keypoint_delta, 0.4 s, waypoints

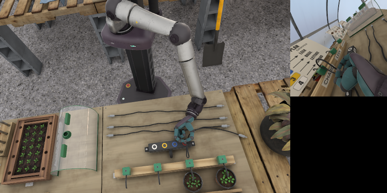R 90 894 235, 11 16 -98, -99 0 -11, 1, tips 19 35 106, 19 56 108, 6 45 62, -10 43 56, -22 42 51. Base. Camera 958, -10 87 49, 99 11 0

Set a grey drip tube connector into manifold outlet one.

R500508500495499499504499500t501510496i502490494m500500500r500500500l500500500
